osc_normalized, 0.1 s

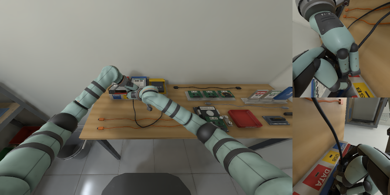R 581 80 898, 75 1 -66, -1 100 0, 0, tips 17 33 88, 16 46 89, 5 36 56. L 592 79 897, 25 0 -97, 2 100 1, 11, tips 15 -22 91, 15 -54 92, 5 -38 53. Base. Head 0 40. Camera 149 1 1350, 67 0 -74, 0 -100 0

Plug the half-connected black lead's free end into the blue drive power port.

[-0.012, 0.004, 0.000, 0.000, 0.000, 0.000, 1.00, 0.000, 0.000, 0.000, 0.000, 0.000, 0.000, 0.000, 0.000, 0.000, -0.005, -0.001, 0.001, 0.000, 0.000, 0.000, 1.00, 0.000, 0.000, 0.000, 0.000, 0.000, 0.000, 0.000, 0.000, 0.000, 0.002, 0.001, 0.000, 0.000, 0.000]
